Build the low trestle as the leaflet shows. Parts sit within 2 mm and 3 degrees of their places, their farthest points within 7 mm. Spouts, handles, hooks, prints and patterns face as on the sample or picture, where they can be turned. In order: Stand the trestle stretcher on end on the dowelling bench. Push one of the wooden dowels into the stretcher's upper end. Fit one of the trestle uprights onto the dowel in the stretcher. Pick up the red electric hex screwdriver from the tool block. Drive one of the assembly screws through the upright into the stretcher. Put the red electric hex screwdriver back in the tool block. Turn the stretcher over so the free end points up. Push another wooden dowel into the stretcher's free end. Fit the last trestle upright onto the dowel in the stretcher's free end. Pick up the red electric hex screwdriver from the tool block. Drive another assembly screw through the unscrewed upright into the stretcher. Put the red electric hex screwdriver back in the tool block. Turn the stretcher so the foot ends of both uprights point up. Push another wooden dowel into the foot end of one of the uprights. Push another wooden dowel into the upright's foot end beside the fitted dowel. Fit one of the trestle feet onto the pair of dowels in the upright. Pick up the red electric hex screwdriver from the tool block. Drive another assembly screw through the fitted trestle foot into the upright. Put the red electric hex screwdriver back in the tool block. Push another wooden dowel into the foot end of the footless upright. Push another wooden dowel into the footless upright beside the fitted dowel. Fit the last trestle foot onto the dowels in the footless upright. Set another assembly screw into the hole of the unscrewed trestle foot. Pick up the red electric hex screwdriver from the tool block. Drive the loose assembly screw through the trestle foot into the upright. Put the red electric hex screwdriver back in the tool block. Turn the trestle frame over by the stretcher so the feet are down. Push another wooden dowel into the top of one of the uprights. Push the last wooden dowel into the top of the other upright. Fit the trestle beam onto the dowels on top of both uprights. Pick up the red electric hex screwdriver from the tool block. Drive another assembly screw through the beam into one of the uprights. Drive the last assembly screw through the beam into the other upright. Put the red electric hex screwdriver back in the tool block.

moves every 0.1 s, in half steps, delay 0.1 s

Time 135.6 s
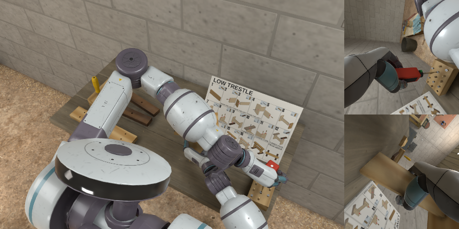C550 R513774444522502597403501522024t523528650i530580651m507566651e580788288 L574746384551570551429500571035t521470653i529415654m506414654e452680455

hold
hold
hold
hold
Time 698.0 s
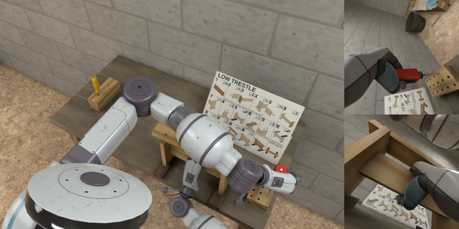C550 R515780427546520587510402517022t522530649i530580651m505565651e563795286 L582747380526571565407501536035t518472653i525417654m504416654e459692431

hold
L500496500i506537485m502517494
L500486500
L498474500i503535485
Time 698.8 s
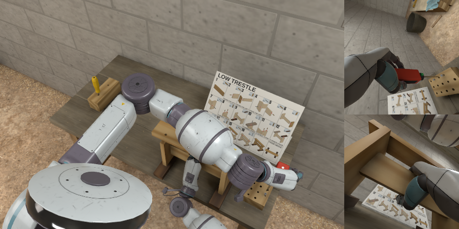C550 R515780427546520587510402517022t522530649i530580651m505565651e563795286 L582739380527571565407501536035t518472653i532418654m503415655e458686430

L500454500e499470496
L500456500t508450479i495528489
Rm501491496 L500474498
hold
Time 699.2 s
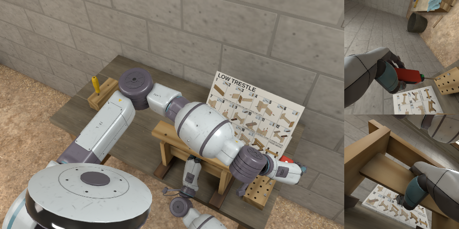C550 R515780427545520587510402517022t521530649i530580651m506566652e563795286 L582730381526571565407501536034t516471652i533418654m503415655e458681430

Lt510450480i497530488
hold
L498498500
hold
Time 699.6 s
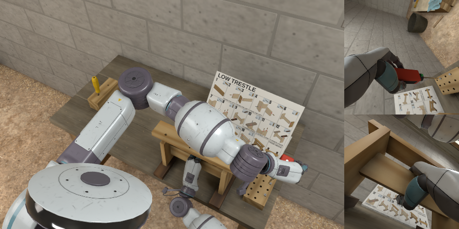C550 R515780427545520587510402517022t521530649i530580651m507565651e563795286 L582729380526571565407501536034t517471653i531418654m502415655e458681430

hold
hold
L493510502t510455484i498528490m503517494
L486522505t509460487i499524492m503515495
L482530508t509464489i499522493m503514495
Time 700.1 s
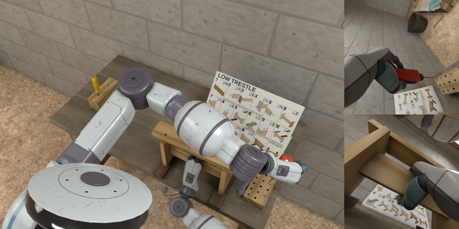C550 R515780427546520587510402517022t521530649i530580651m507565651e563795286 L581731381526571565407501536034t518471653i531418655m503416655e457683431

L482530508t507466489i498520493m502513495
L482530508t506468491i497519494
L482528506t505469491i497519494m502512495e487514509
L482526506t504470492m502511496e490510506
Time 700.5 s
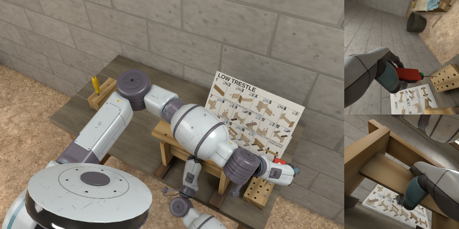C550 R515780427545520587510402517022t521530649i530580651m507565651e563795286 L577738383526571565407501536035t521472653i533417655m503416655e454687433

L485522505t504471492i498519494e490508506
L491514504
hold
Lt503472492i497518494
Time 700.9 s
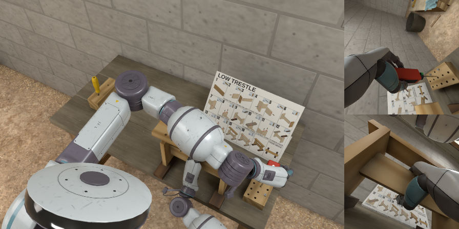C550 R515780427545520587510402517022t521530649i530580651m507565651e563794286 L575742384526571565407501536035t522472653i533417655m503416654e452688434

Lt503472493i497518495
hold
hold
hold
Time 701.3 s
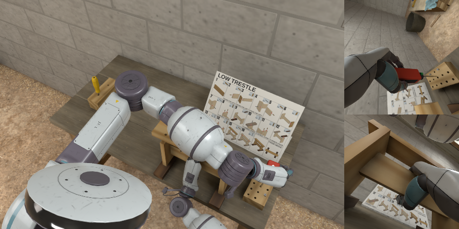C550 R515780427545520587510402517022t521530649i530580651m507565651e562795286 L575742384526571565407501536035t521472653i532416655m503416654e452688434

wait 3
Rt504541486
hold
hold
L503496497494500499500
L508496492490500500500
L510496492486500499500
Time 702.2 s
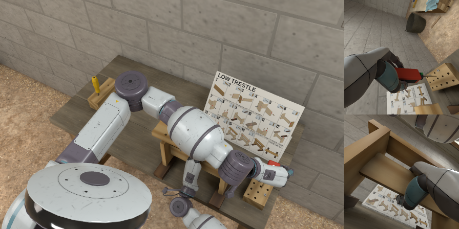C550 R515780427546520587510402517022t522530649i530580651m507565651e563794286 L575742383526573562407503536035t521472653i532417655m503416654e452689434

L511496490486500499500
L506504493490500500500
L501510496
L500510498
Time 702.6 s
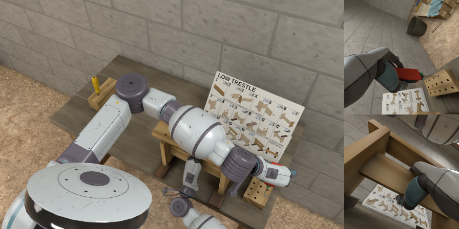C550 R515780427546520587510402517022t522530649i530580651m507565651e563794286 L577743381527578557407506536035t521472653i532417655m503416654e452692435

hold
hold
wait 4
L501500502
L503502503
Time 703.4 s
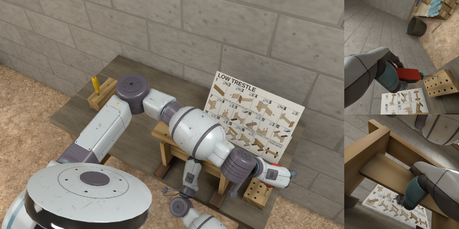C550 R515780427545520587510402517022t522530649i530580651m507565651e563794286 L577744381527578557407506536035t521472653i532417655m503416654e452693435

L503504503t502473493i498519494m503511496
L504504501
L502506500
L502504500
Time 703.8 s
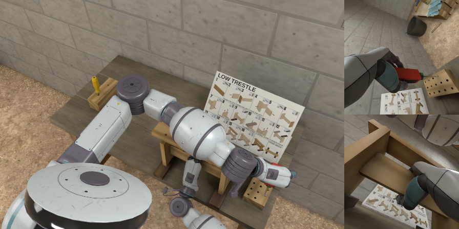C550 R515780427546520587510402517022t522530649i530580651m507565651e563794286 L578745382527578557407506536035t521472653i532417655m504416654e453694435

L500502500
hold
hold
hold
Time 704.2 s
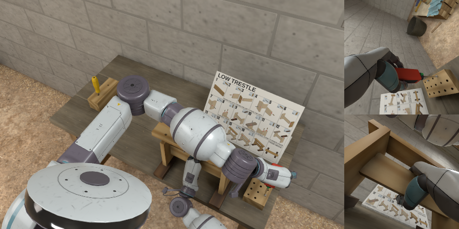C550 R515780427545520587510402517022t522530649i530580651m507565651e563794286 L578746382527578557407506536035t521472653i532417655m505416654e453694435

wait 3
L500498498
L503498497
hold
hold
L500500500
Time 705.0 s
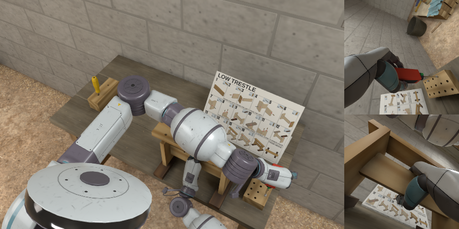C550 R515780427546520587510402517022t522530649i530580651m507565651e563795286 L579746381527578557407506536035t521472653i532417655m505416654e453694434

L500502500
L498502500
hold
hold
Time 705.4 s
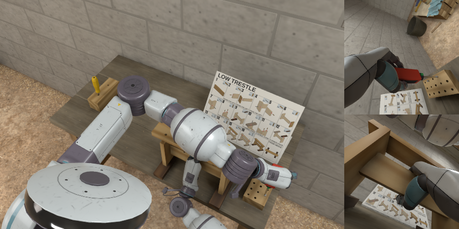C550 R515780427546520587510402517022t522530649i530580651m507565651e563794286 L578746381527578557407506536035t520472653i532417655m505416654e453695434

Lt504472492i497518494m502512495
Rt505541486m500493497
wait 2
L502498500
L500494500
L498490500
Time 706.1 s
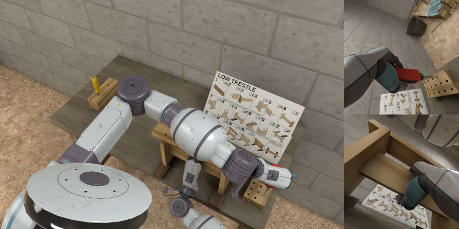C550 R515780427546520587510402517022t522530649i530580651m507565651e563794286 L579746381527578557407506536035t521473653i530417654m505416654e453694434

L496490499e495490503
Le498492501
L498496500
hold
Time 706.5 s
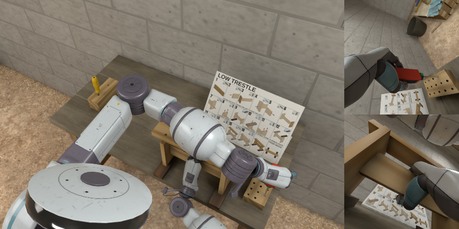C550 R515780427546520587510402517022t523530649i530580651m507565651e563795286 L578745381527578557407506536035t521473653i530417654m505417654e453693435

hold
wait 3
L500500498
L502502499
L502502500
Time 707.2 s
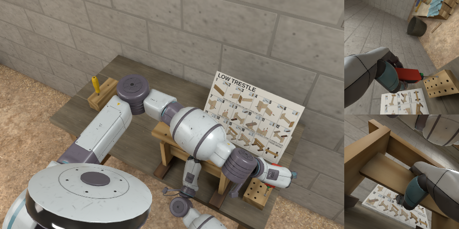C550 R515780427546520587510402517022t523530649i530580651m507565651e563795286 L578745381527578557407506536035t521473653i530417654m505417654e453694434

L502502500
L502500500
hold
Ri500486497m500494498
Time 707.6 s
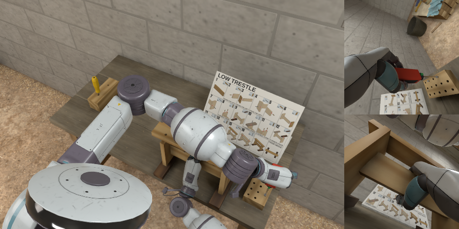C550 R515780427546520587510402517022t523530649i531580651m507566651e563795286 L579745381527578557407506536035t521473653i530417654m505417654e453694434

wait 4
L498502500
L498504500
hold
hold
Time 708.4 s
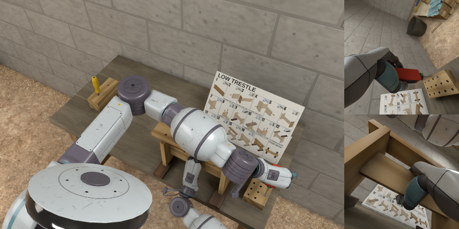C550 R515780427546520587510402517022t523530649i531580651m507566651e563795286 L579746381527578557407506536035t521473653i530417654m505417654e453694434

hold
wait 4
L500500500
L500504500
hold
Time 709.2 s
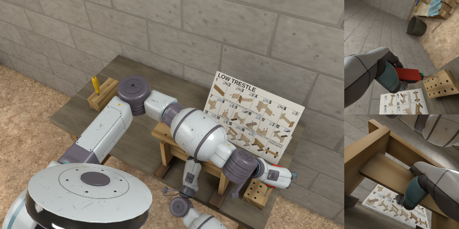C550 R515780427546520587510402517022t523530649i531580651m507566651e563795286 L579746382527578557407506536035t521473653i530417654m505417654e453695434

hold
hold
hold
hold
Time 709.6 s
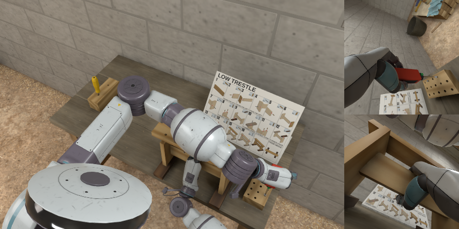C550 R515780427546520587510402517022t523530649i531580651m507566651e563795286 L579746381527578557407506536035t521473653i530418654m505417654e453695434

L500494500
L500486500
L500480500
L500478500e498484500
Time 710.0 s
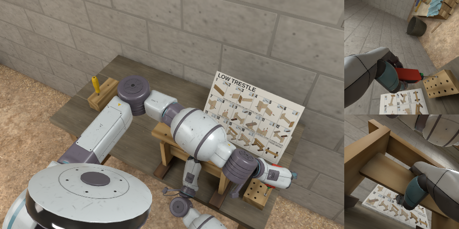C550 R515780427546520587510402517022t523530649i531580651m507566651e563795286 L579744382527578557407506536035t521473653i530417654m505417654e453694434

L500480498e500484498
L500484498e500486498
L498492500
hold
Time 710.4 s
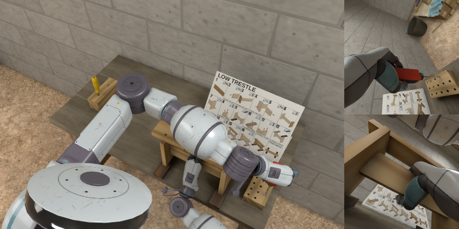C550 R515780427546520587510402517022t523530649i531580651m507566651e563795286 L579741381527578557407506536035t521473653i530417654m505417654e453691434

L500498500
hold
hold
hold
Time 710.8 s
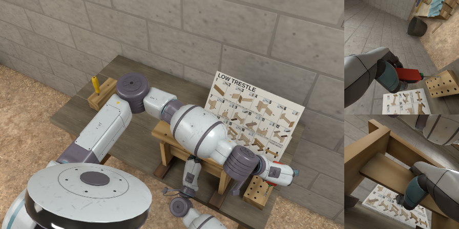C550 R515780427546520587510402517022t523530649i531580651m507566651e563795286 L579741382527578557407506536035t521473653i530417654m505417654e453691434

L498482500
L498468500
L498458500
L500454498
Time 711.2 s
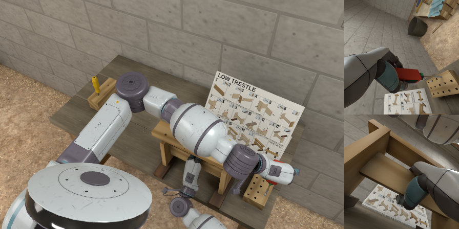C550 R515780427546520587510402517022t523530649i531580651m507566651e563795286 L579737382527578557407506536035t521473653i530417654m505417654e453688434

L500454498e499468496
L500462500e497470497
L500476500
L500490500
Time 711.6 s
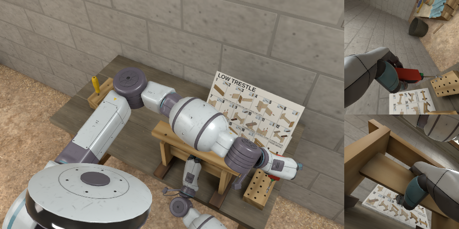C550 R515780427546520587510402517022t523530649i531580651m507566651e563795286 L579729381527578557407506536035t521473653i530417654m505417654e452683433

Rt503541486m500494498
Lt502471492i499517495m501511496
hold
hold
L498480501
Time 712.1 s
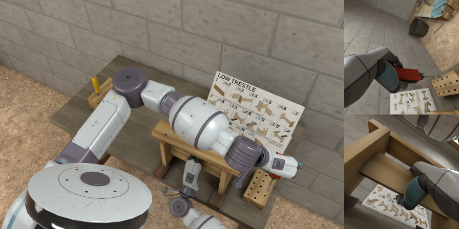C550 R515780427546520587510402517022t522530649i531580651m506566651e563795286 L579728381527578557407506536035t521473653i530417654m505417654e452683433

L493458502
L482434508498504500500
L470420513498506500500e458456511
L462408520500508500500e448448512
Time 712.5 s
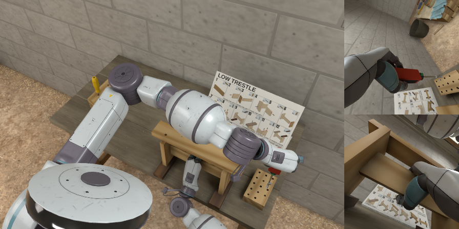C550 R515780427546520587510402517022t522530649i531580651m506566651e563795286 L575716383528578556408506538035t521473653i530417654m505417654e447676435

L460404521500510500500e443454513
L460406521500510500500e443464513
L458408523500510500500e444462509
L455410524500510500500e444468509
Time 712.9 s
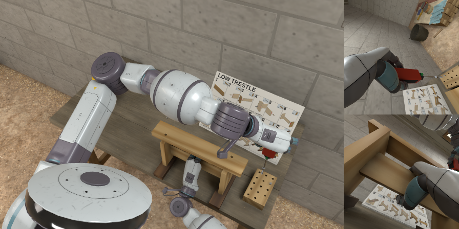C550 R515780427545520587510402517022t522530649i531580651m506566651e563795286 L567696388533578554411507545035t521473653i530417654m505417654e435668437

L448414527498510500500e436472511
L434440536498510501500e426490517
L421462545500510500500e412506522
L418486548500508500500e403520526
